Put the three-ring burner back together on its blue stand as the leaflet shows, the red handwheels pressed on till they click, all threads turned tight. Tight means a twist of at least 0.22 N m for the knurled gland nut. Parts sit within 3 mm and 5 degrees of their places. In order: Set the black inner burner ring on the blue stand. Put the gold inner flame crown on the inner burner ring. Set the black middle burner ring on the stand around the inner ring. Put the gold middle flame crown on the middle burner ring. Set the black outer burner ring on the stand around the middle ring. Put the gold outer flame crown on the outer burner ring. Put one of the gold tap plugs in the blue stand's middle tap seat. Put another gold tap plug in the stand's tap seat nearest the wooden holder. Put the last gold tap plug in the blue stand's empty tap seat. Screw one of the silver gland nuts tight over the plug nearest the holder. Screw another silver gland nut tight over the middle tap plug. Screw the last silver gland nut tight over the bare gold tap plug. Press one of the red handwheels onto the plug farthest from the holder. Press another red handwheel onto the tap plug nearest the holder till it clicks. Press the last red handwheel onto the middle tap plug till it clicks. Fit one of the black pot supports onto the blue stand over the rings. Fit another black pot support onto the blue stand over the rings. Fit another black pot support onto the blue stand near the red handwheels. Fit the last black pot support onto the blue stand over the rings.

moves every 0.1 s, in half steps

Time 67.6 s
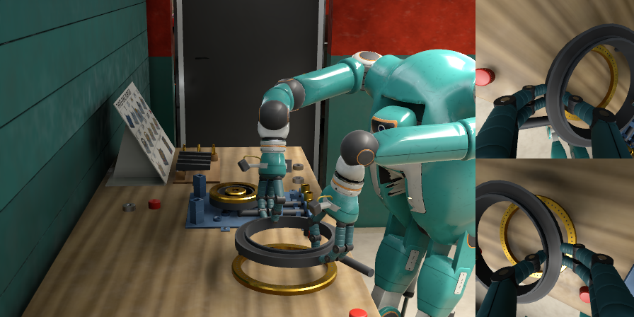C516 R519635590498596472467526591019t500480645i512516646m488516647e534581681 L542634542475596516445473579018t500517645i512482646m488481646e630576555

B477460543
B477460543
B477461542
B478462540
B479463539
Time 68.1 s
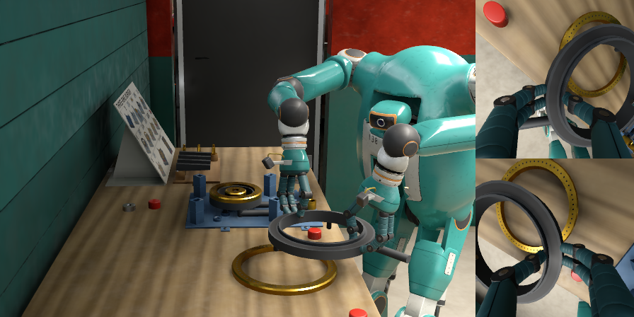C516 R535635598503596472452526584019t500480645i512516646m488516647e534581689 L566634555472596511432473568018t500517645i512482646m488481646e649576581

B480464538
B480466537
B480467535
B481469534
B483470532
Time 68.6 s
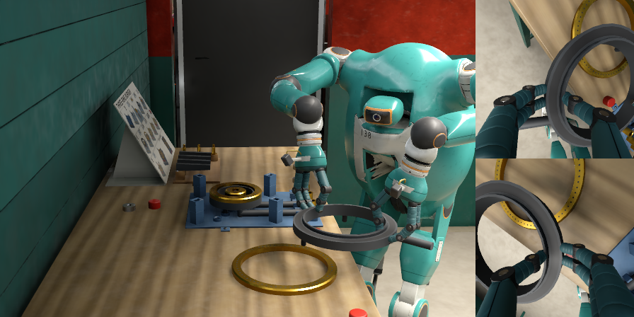C516 R546635606506596472441526576019t500480645i512516646m488516647e533581697 L582634568471596507423473558018t500517645i512482646m488481646e662576605

B484472530
B484474528
B485476526
B487478524
B488480522
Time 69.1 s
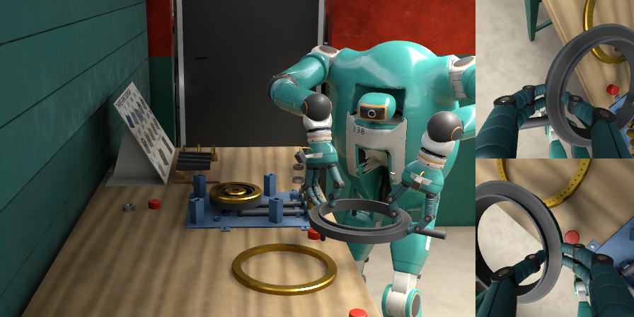C516 R554635614509596473433526570019t500480645i512516646m488516647e531581702 L594634579471596504418473550018t500517645i512482646m488481646e669576624

B489482520
B490483517
B492486515
B493488512
B494491510
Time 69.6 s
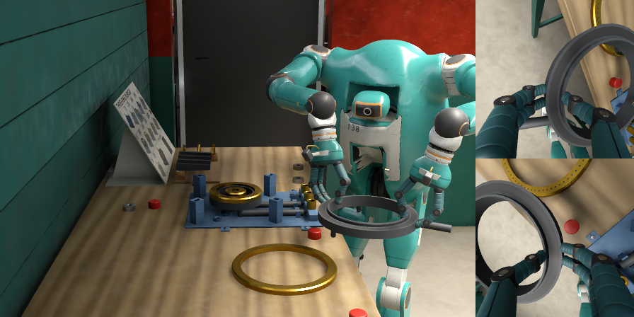C516 R557635618511596474429526565019t500480645i512516646m488516647e530581705 L600634587471596502415473545018t500517645i512482646m488481646e672576636

B495493508
B497495505
B499498502
hold
hold
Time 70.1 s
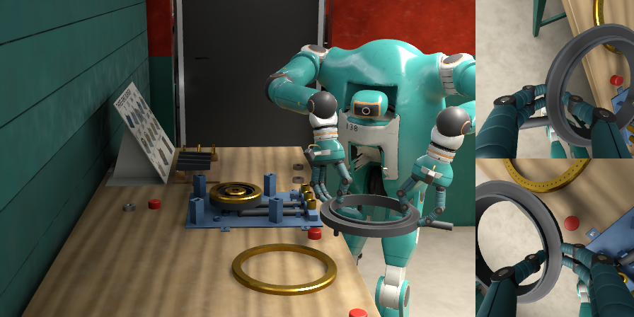C516 R559635620511596474428526564019t500480645i512516646m488516647e530581706 L601634589471596502414473543018t500517645i512482646m488481646e673576639

hold
hold
R499494503500500500500 L499494503500500500500
R499492503 L499492503
R496488505 L498488505
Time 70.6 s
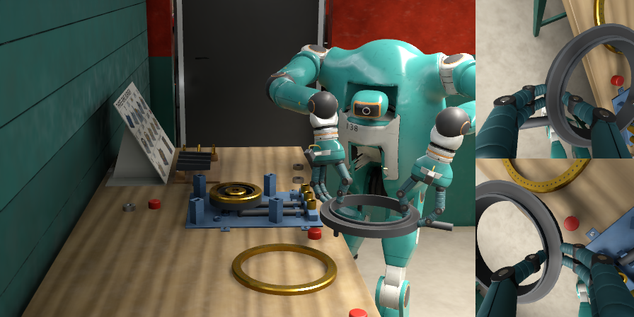C516 R559635620511596475428525565019t500480645i512516646m488516647e530580706 L601634589471596502414473544018t500517645i512482646m488481646e672576639

R483480511497498499500 L488478516501498502500
R468472520497494499500 L474470528501494502500
R446468531499492498500 L457466542499492503500
R432470539499490498500 L444468555499490503500
R424472544499488498500 L437470564501488502500
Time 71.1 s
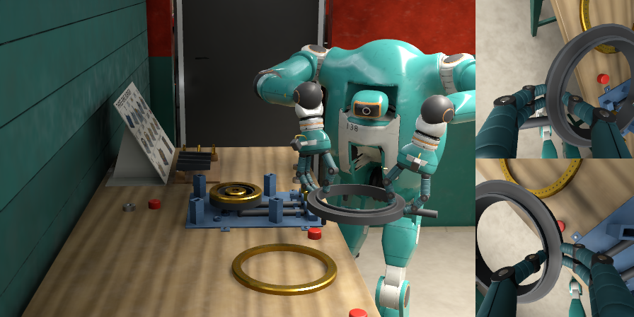C516 R548629625512596475424525560019t500480645i512516646m488516647e519579712 L593628597471596500412473539018t500517645i512482646m488481646e672573639

R422474545499488498500 L433472566501488502500
R422476545497488499500e438492549 L431474567501488502500
R423480546497488499500e442492549 L431478567501488502500
R423486546499488498500e449496548 L432482568501488502500
R420490545499488498500e453500548 L431488569502488504500
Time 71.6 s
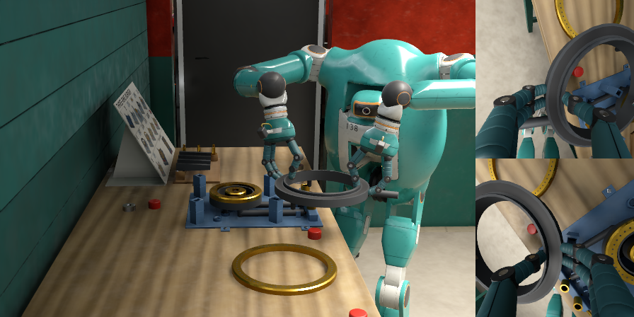C516 R529625636515596476419526552018t500481645i512516646m488517647e504578724 L577624613471596497408474529018t500517645i512482646m488481646e663570638

R420494545499486498500e458500548 L429492570502488504500
R423494546499486498500i500473487m500472487e462498548 L428492568501488502500
R423494546499488498500e467498548 L430492568501488502500t500467480i500528487
R424496545497488499500e471500543 L429494570499488503500
R424498544499488498500e474500541 L429496570499488503500
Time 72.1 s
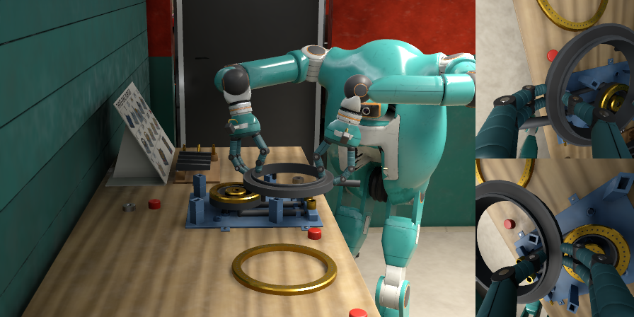C516 R506625650518596478412526541018t500481645i512516646m488517647e494578737 L556624632472596493405474517018t500517645i512482646m488481646e646569640

R424500544499488498500e477498537 L429496570502488504500
R424504545499488498500 L428502568502488504500
R426504544499488498500 L428504568499488503500
R426508544499488498500 L429506570499488503500
R428512543499488498500 L430508568499488503500
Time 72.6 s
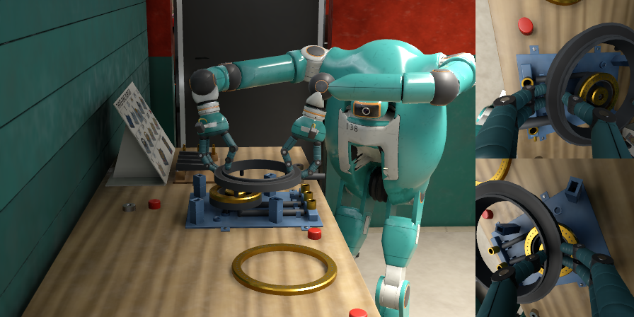C516 R487626661521596481409526532018t500481645i512516646m488517647e489578746 L539625649473596490404474507018t500517645i512482646m488481646e626570648

R432512539499488498500 L434512563499488503500
R439518535499490498500 L440516557502490504500
R457526526500492500500 L457524542502492504500
R475534516 L473530526
R490536507499498498500 L489532513
